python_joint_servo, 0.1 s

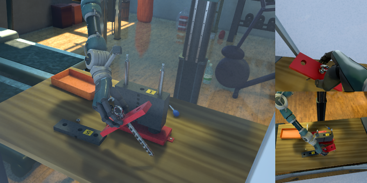R joints 66 36 -111 72 60 9 82, 623 -43 947, 0 78 -63, 100 0 0, 50, tips 10 15 124, 23 79 125, 5 80 126, -10 43 56, -22 42 51. Torso joints 885. Base. Camera 1184 241 1395, -80 -35 -49, -44 90 7
arm.servo_j([1.156, 0.637, -1.936, 1.250, 1.055, 0.153, 1.424])
arm.gripper.move(0.050)
arm.move_thumb(0.010, 0.015, 0.124)
arm.move_index(0.023, 0.079, 0.125)
arm.move_middle(0.005, 0.080, 0.126)
arm.move_ring(-0.010, 0.043, 0.056)
arm.move_little(-0.022, 0.042, 0.051)
torso.move(0.885)
base.move(0.000, 0.000, 0.000)

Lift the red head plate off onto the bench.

arm.servo_j([1.129, 0.511, -2.077, 1.012, 1.053, 0.407, 1.588])
arm.gripper.move(0.035)
arm.move_thumb(0.020, 0.048, 0.116)
arm.move_index(0.022, 0.064, 0.122)
arm.move_middle(0.006, 0.064, 0.121)
arm.move_ring(-0.010, 0.043, 0.055)
arm.move_little(-0.021, 0.041, 0.051)
